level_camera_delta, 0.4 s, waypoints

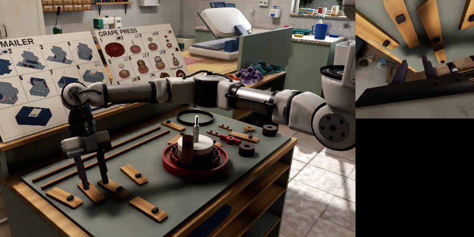R -199 455 689, 26 88 -40, 85 -1 53, 39. Base. Camera 1412, 1 37 93, 100 -2 0

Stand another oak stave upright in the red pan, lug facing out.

R471508482481484488500 B499500500
